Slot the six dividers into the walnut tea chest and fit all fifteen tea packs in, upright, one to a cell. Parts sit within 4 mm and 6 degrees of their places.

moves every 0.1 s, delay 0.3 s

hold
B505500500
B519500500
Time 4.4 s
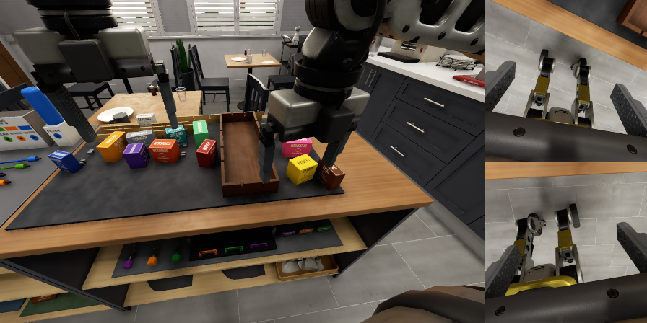C542 R526552303500600500596500529110e597509305 L460537311500600500596500529110e406493264 E482542

B534500500
B542500500
B540500500
B529500500
hold
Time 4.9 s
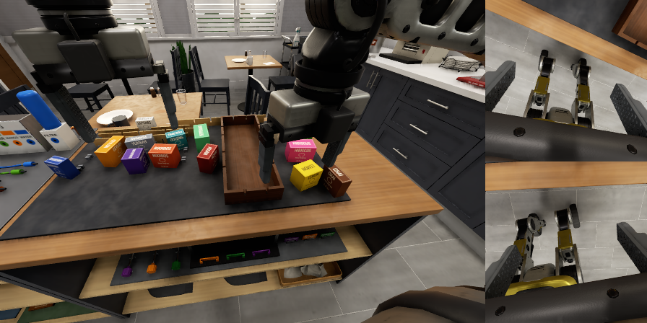C542 R526552303500600500596500530110e597509303 L460537311500600500596500529110e407492261 E482541

B501500496
B498500489
B499500482
B499500475
B500500468
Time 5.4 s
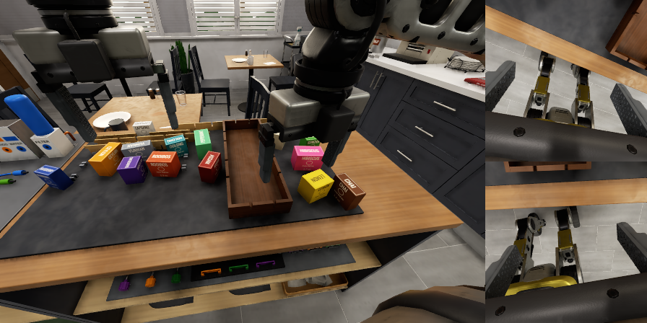C542 R526552303500600500596500529110e596509306 L460537311500600500596500529110e406493264 E482542

B500500461
R501500500 L501500501 B500500455
B500500450
B501500444
B501500439
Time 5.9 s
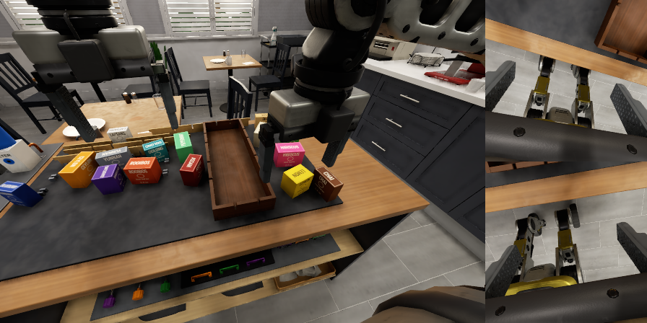C542 R526552303500600500596500529110e595509307 L460537311500600500596500529110e405493262 E482542

B500500434
B500500430
B500500426
L501500500 B500500423
B500500420
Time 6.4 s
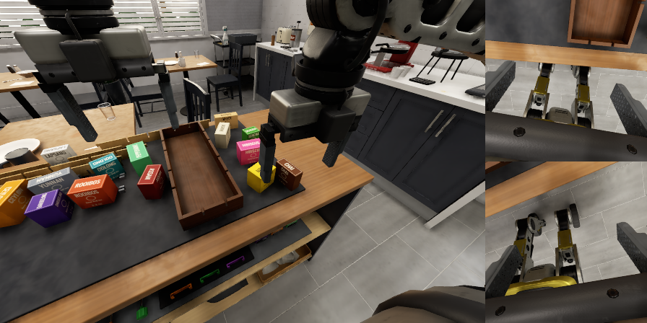C542 R526552303500600500596500529110e595509307 L460537311500600500596500529110e405493261 E482542

B500500418
R501500500 B500500417
B500500417
B500500417
B500500417
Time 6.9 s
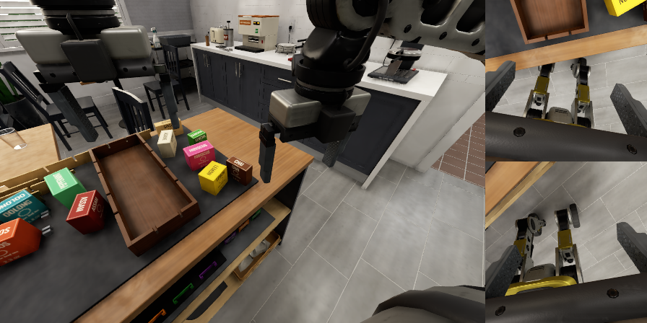C542 R526552303500600500596500529110e594509308 L460537311500600500596500529110e405492261 E482542

B500500418
B500500420
B500500423
B500500425
B500500429
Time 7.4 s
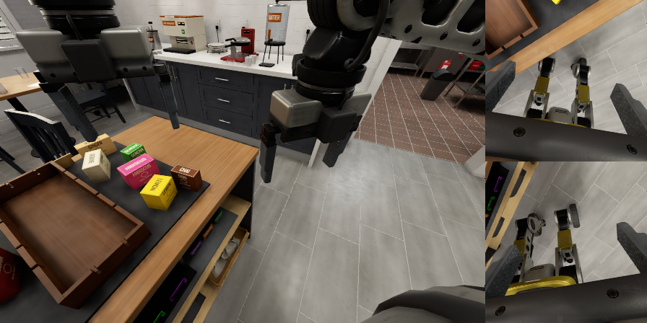C542 R526552303500600500596500529110e595509308 L460537311500600500596500529110e405492261 E482542

B500500433
B500500437
R499500500 B500500442
L499500500 B500500448
B500500454
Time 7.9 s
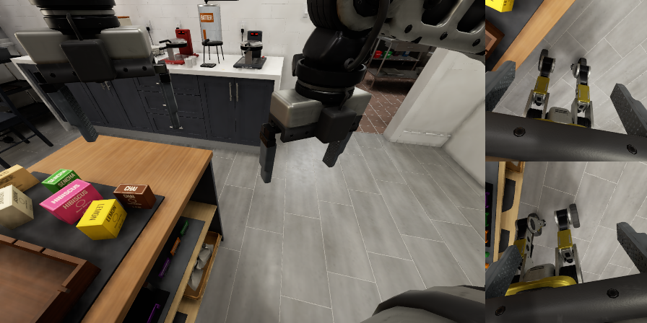C542 R526552303500600500596500530110e595509307 L460537311500600500596500529110e405492262 E482542

B500500460
B500500466
B500500473
B500500480
R499500500 L499500499 B500500487
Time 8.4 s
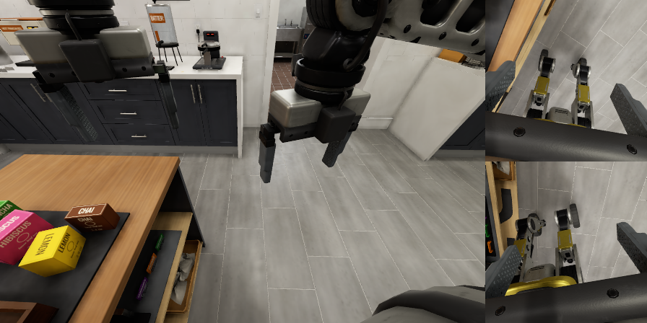C542 R526552303500600500596500530110e596509306 L460537311500600500596500529110e406493263 E482542

hold
hold
hold
hold
hold
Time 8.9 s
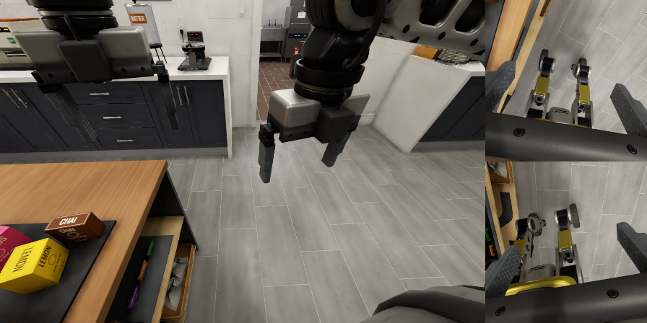C542 R526552303500600500596500530110e597509305 L460537311500600500596500529110e406493264 E482542

E505499
E524497
E555494
E590490
E617487
E632485
E632485
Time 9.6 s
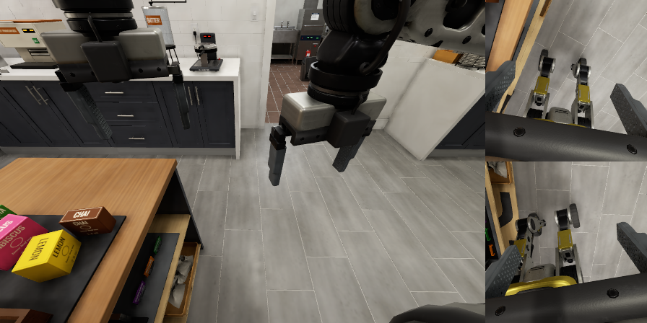C541 R532552300500600500598500521110e603509296 L467537314500600500598500521110e409493272 E487541

E617487
E588490
E552494
hold
hold
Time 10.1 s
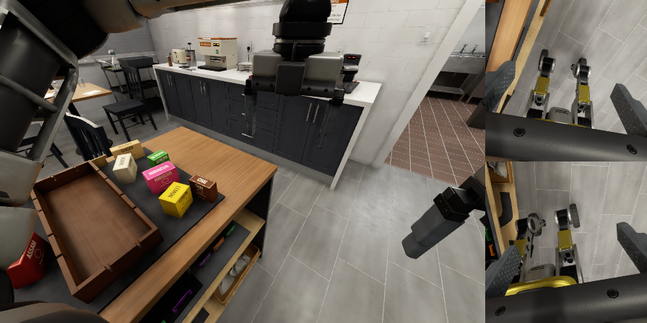C537 R569553266500600500590500456110e623511219 L526539317500600500590500456110e455494319 E525537

hold
hold
hold
hold
hold
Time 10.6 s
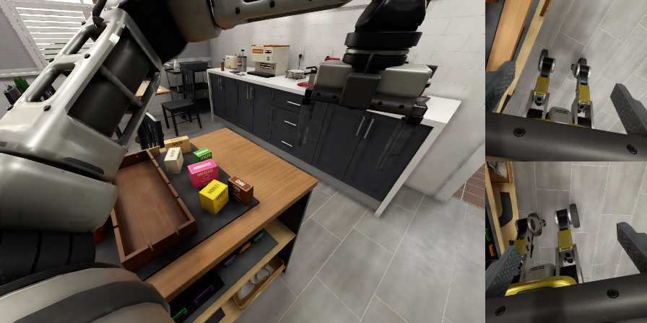C536 R575554253500600500581500441110e619511197 L541539310500600500581500441110e472495326 E535535

L499499501
L498498504499500499500
L496497508499500498500
L494496513498501497500
L491495517497501497500
L488494521497501496500
L485493524497501495500e478514509
L481492528497501494500e473516509
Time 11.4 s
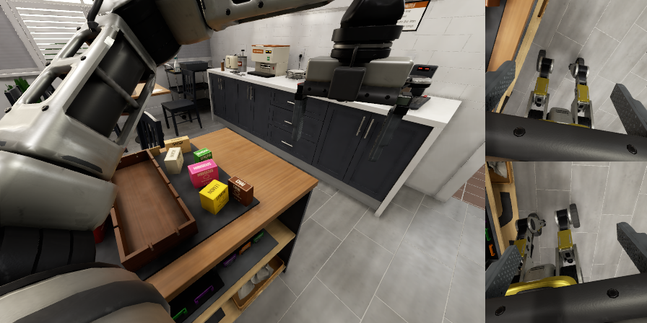C536 R575554253500600500581500441110e619511197 L539538315503600498580496440110e468496327 E535535

L476493532497500493500e470517508
L471494535497500493500e466518506
L465496537497500493500e464520504
L460498538498499493500e461521501
L454500539499498492500e459522498
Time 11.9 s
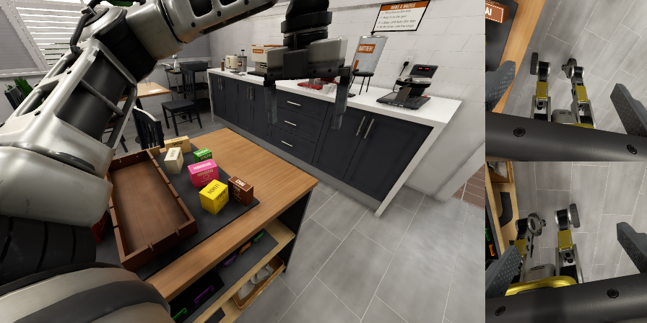C536 R575554253500600500581500441110e619511197 L529534330514599491578484440110e455503332 E535535

L447502538499498492500e457523494
L441504536500497493500e457523490
L435507533501494494500e456524485
L430510531501492495500
L424513527501489497500
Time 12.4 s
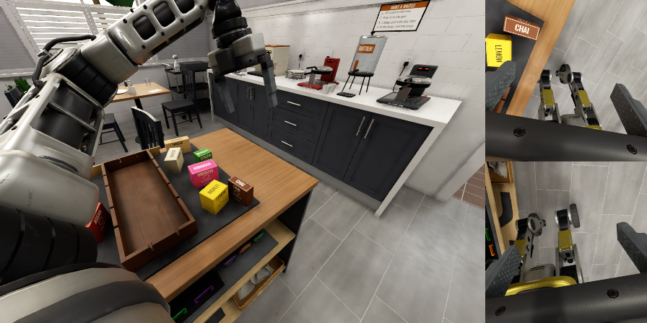C536 R575554253500600500581500441110e619511197 L504534351529595488576470443110e433515331 E535535

L420515522502485499500
L416517515502482500500
L414517509502479502500
L412517503501476504500
Re500500500 L411516495500475506500e471510459
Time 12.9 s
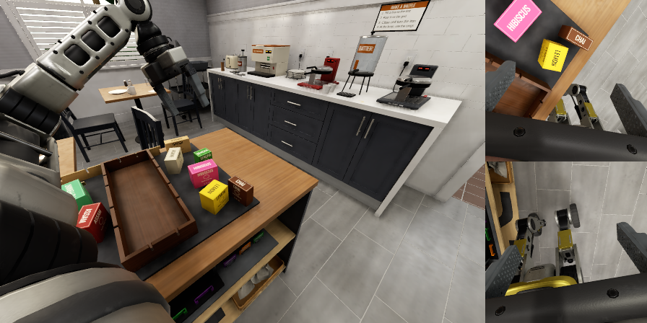C536 R575554253500600500581500441110e619511197 L464540366537593498584465459110e410527320 E535535

L412514486500475507500
L415510479500475508500
L419507473500476508500
L424504468500477509500
L431501464499478509500e488497460
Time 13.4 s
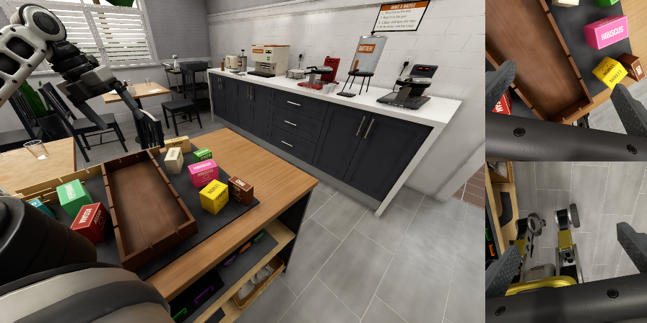C536 R575554253500600500581500441110e619511197 L415549364526595514596474500110e392534298 E535535

L439498462499480508500e492495463
L446495461499482508500e495493466
L453494462499484508500e497494468
L461493465499486507500e499495472
L468493469499489506500e500496477
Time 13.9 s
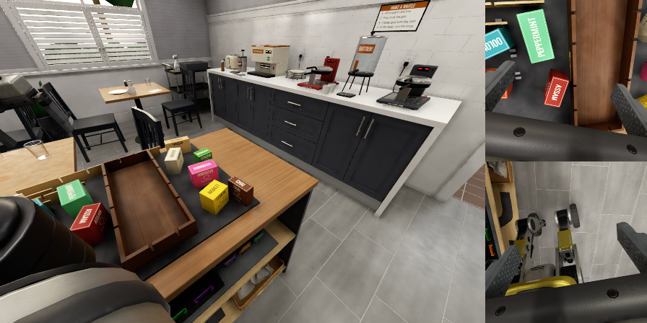C536 R575554253500600500581500441110e619511197 L377550346504598520591488540110e384534276 E535535

L475494474499491505500e500496483
L482495480499493503500e501496485
L488497486499495502500
L493498492500497502500
L498499497500499501500
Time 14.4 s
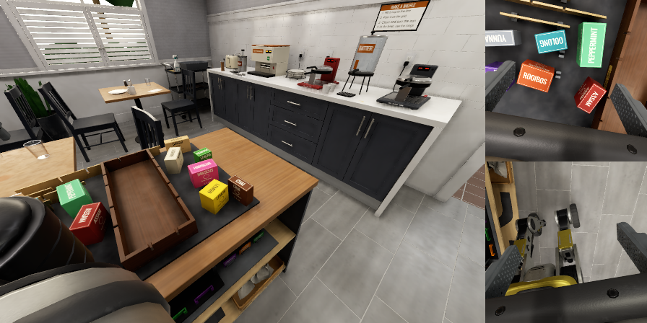C536 R575554253500600500581500441110e619511197 L358546329489598518581498559110e384531262 E535535

hold
hold
L501507509499506502492e500496501
L501513517498512504482e500493503
L502517522498516505500e500497506
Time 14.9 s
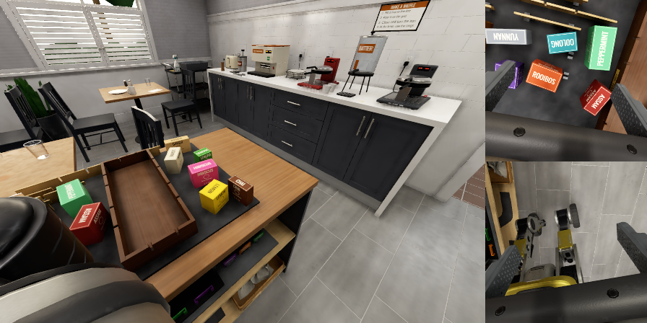C536 R575554253500600500581500441110e619511197 L356545326486598517578500562110e384530259 E535535

L502519523498517505490
L502519524498518506500
L502518524498518506489
L502518524498518505500
L502519524498517505490
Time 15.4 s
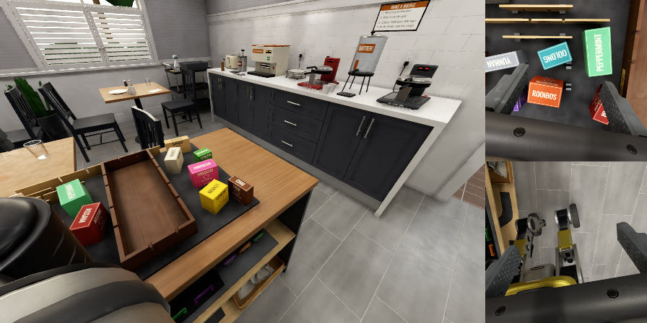C536 R575554253500600500581500441110e619511197 L356553336483597518591509540082e384529262 E535535

L502519524498517506500
L502518524498518506490
L502518524498518506500
L502519524498518506490
L502519524498518506500
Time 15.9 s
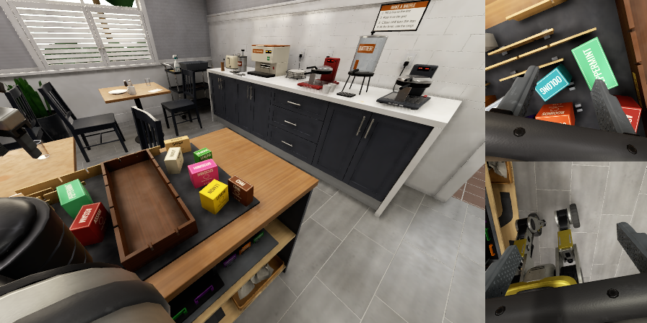C536 R575554253500600500581500441110e619511197 L358563349479596520598520507051e384530269 E535535

L503518524498517505500
L503518524498517505500
L502519524498518506500
L502519524498518506500
L503518524498517506500
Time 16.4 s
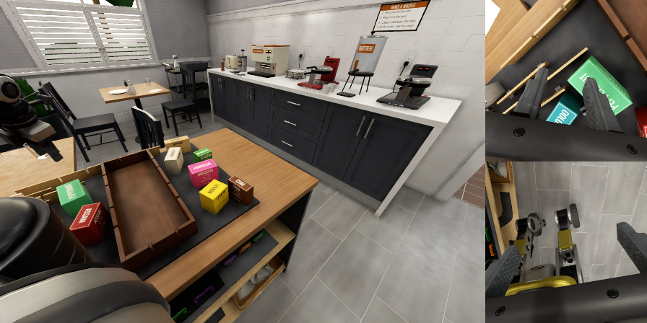C536 R575554253500600500581500441110e619511197 L359574363477594524592529474041e385531278 E535535

L503518524498517506500
L503518524498517505500
L502517522498517505500
L502515520498515505500
L502512516499511504500
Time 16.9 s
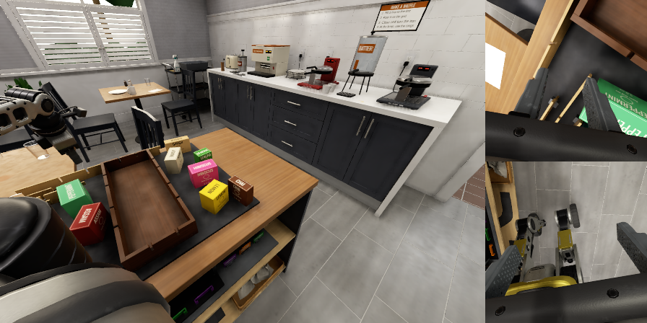C536 R575554253500600500581500441110e619511197 L361584376475593528574537444041e388532288 E535535

L502508511499508503500
L501504505
L500501501500501500500
hold
hold
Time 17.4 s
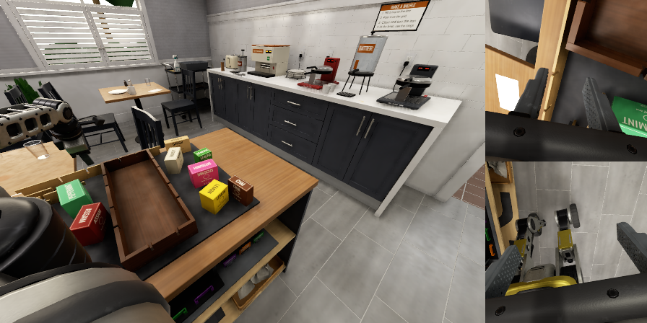C536 R575554253500600500581500441110e619511197 L362591384475592531557540428041e391533297 E535535

L494514507
L489528513499500499500
L489534514
L491532512
L492525508
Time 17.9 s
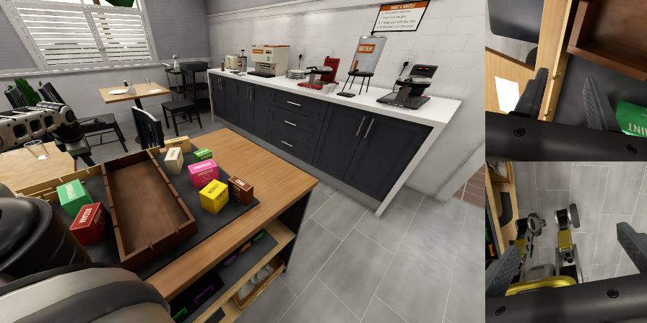C536 R575554253500600500581500441110e619511197 L360595387475592531557539428041e392534299 E535535

L494518506
L497509504
hold
L500500500
L500500500501500500491
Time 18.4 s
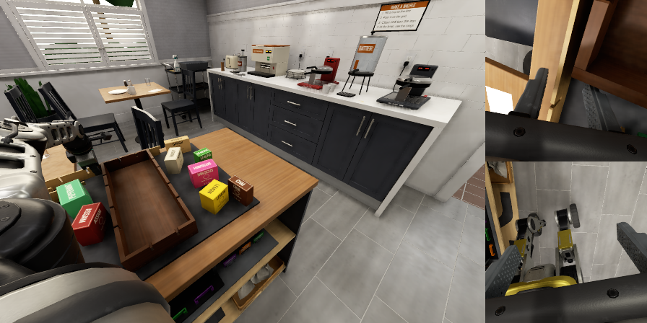C536 R575554253500600500581500441110e619511197 L356609391476592530557539428041e403538314 E535535

hold
L500500500500500500491
hold
L500500500500500500491
L500500499
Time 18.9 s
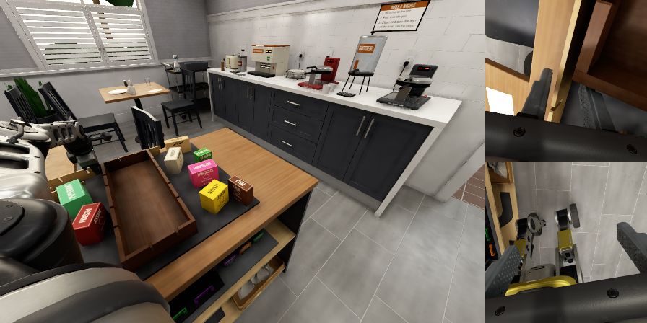C536 R575554253500600500581500441110e619511197 L356609392476592531557539428023e404538314 E535535

L500500499500500500494
L500500500
L500500501500500500497
hold
hold
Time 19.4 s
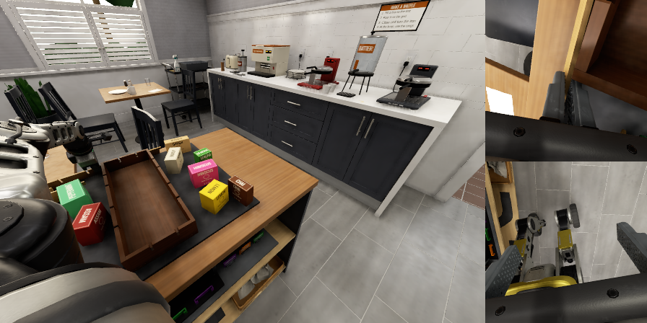C536 R575554253500600500581500441110e619511197 L356609392476592531557539428006e403538314 E535535

hold
L501486500
L501471500
L500458500
L501452499
L508458496499497499500
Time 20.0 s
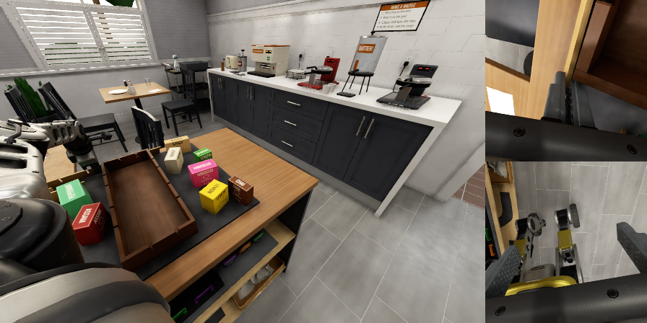C536 R575554253500600500581500441110e619511197 L356607392476592530557539428004e403537313 E535535

L515468492499493499500
L520481490498488498500
L522492489497483496500
L525498489497482496500
L527500487497482496500
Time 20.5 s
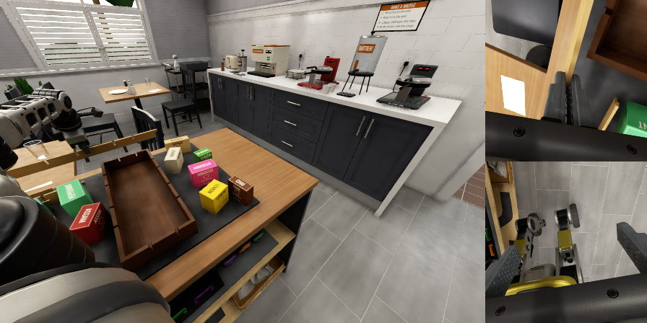C536 R575554253500600500581500441110e619511197 L360585390475593529561538430004e397534306 E535535

L529500486497481496500
Re500500501 L530500486497481496500e500504499
L530500487497482495500
L530500488498482494500
L530500487499481495500
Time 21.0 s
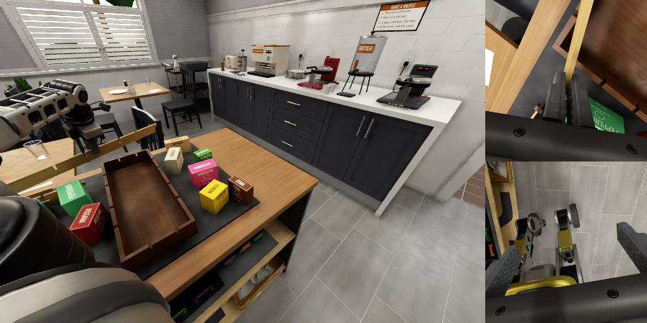C536 R575554253500600500581500441110e619511197 L373583383474595515583530453004e395534303 E535535

L531500487499481495500
L531500487499481495500
L531500487499482494500
L530499487500482494500
L530499488500481495500
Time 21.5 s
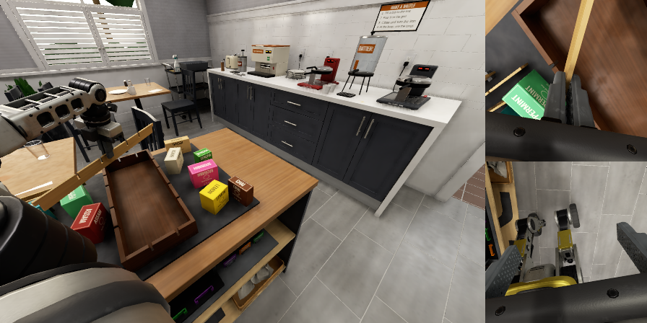C536 R575554253500600500581500441110e619511197 L390583376479598504596521485004e394535302 E535535

L530500488500481495500
L531500488501482495500
L531499488502481495500
L530499489502481495500
L528500490502482495500
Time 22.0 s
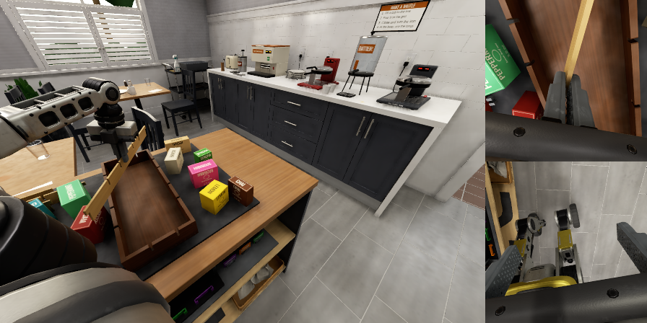C536 R575554253500600500581500441110e619511197 L406583369489599497597512519004e393536301 E535535

L526502491502482495500e499505496
L522508491501486496500
L518514493500491497500
L510519496500495499500
L504519499
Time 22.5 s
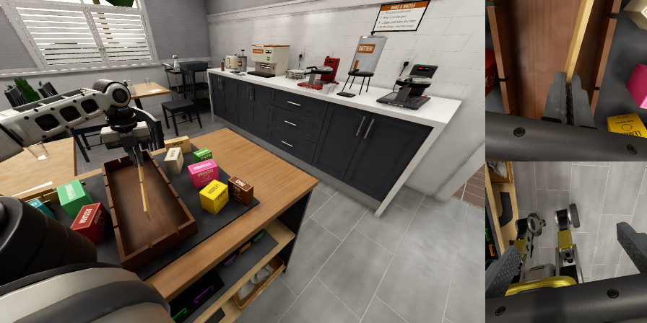C536 R575554253500600500581500441110e619511197 L422583362498600499586502552004e392537298 E535535

L500511500
hold
L500500500
hold
hold
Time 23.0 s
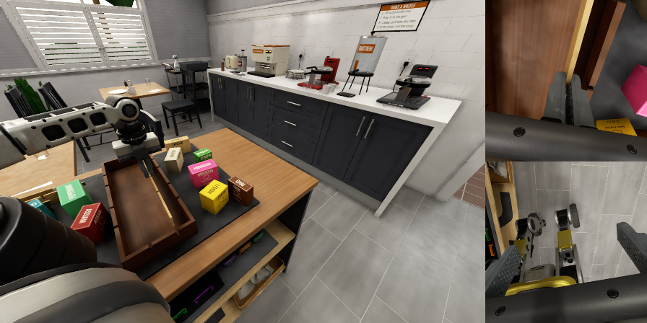C536 R575554253500600500581500441110e619511197 L427591360500600499581500559004e392537298 E535535

L500502501500499499500
L500505502500498499500
L500506501
L500506501
L499504502
L498501503
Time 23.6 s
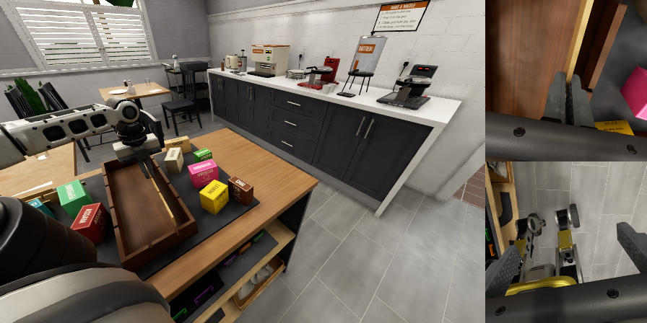C536 R575554253500600500581500441110e619511197 L427593361501600499580500561004e392537298 E535535

L498501502
L499502501
L499504500501500501500
L499506500501500501500
L499511500
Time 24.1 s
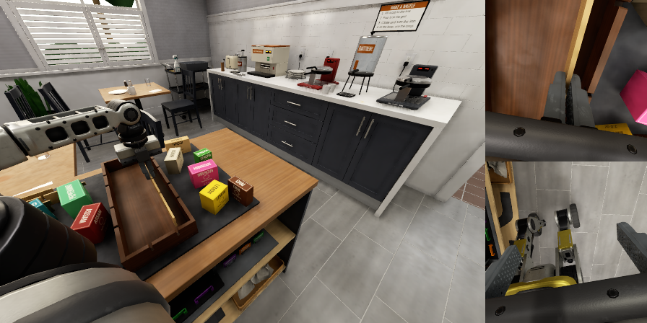C536 R575554253500600500581500441110e619511197 L427594362501600499580500561004e392537299 E535535

L500516500
L499514499
L498509498
L498505498
L499503499
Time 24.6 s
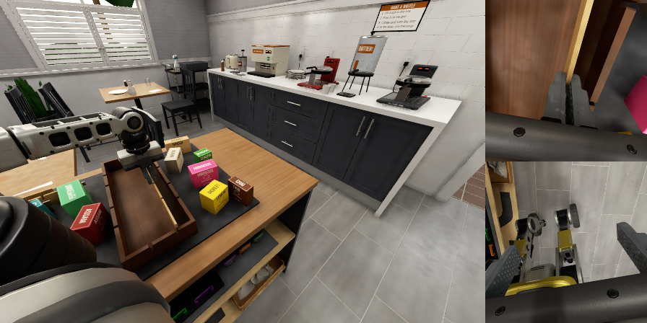C536 R575554253500600500581500441110e619511197 L427600361500600500580500561004e392537298 E535535

L500502501
L502502502
L501502501
L500503500
L500506500
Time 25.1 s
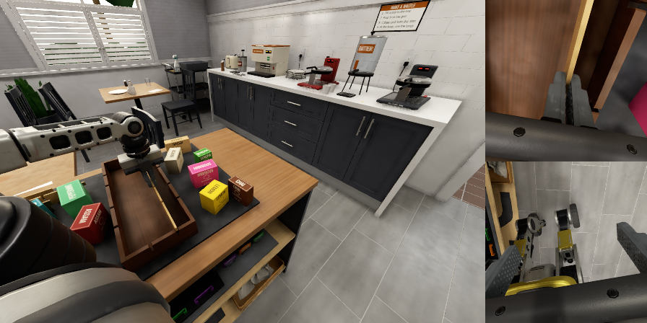C536 R575554253500600500581500441110e619511197 L426602361500600500579500561004e392536298 E535535

L500509500
L500509500
L500507500
hold
hold
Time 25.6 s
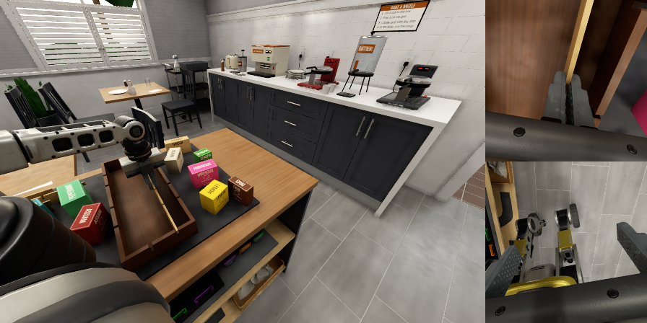C536 R575554253500600500581500441110e619511197 L426606361500600500580500561004e392536299 E535535

L500501500501500500515
hold
hold
hold
hold
hold
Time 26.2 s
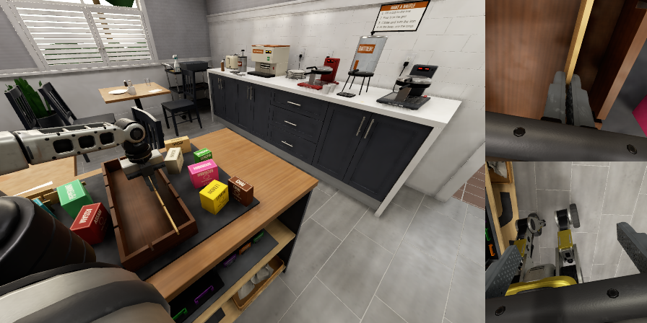C536 R575554253500600500581500441110e619511197 L426607361501600500579499561004e392536299 E535535

L500496500
L500481500
L499465501
L493462501500498500500e498504495
L486467502499495500500e498506495
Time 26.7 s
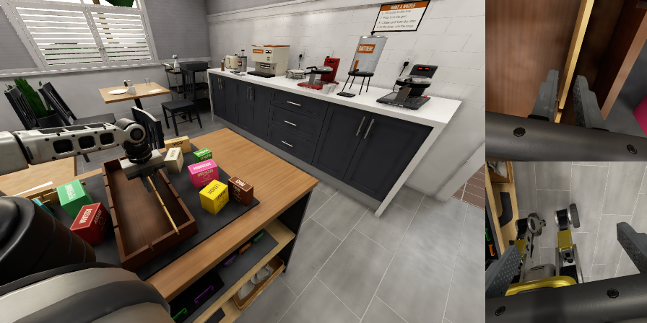C536 R575554253500600500581500441110e619511197 L426606361500600501580499561019e392536298 E535535

L483480503499490500500e499502498
L483492503500485500500e499500498
L481499503500482501500
L478500504500481501500
L476501504500481500500
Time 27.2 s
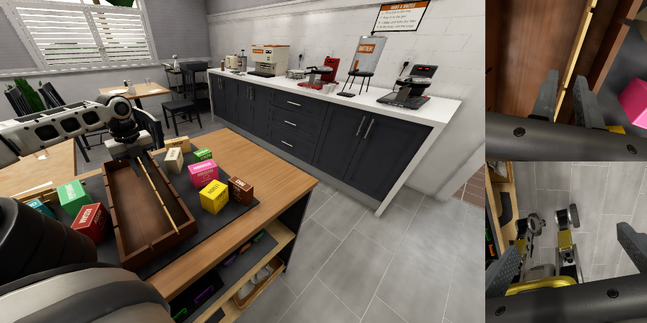C536 R575554253500600500581500441110e619511197 L421590362501600500574499567019e391537296 E535535

L476501504500481500500
L476501504500482500500
L475501505500482500500
L475501505500482500500
L475501504500482500500
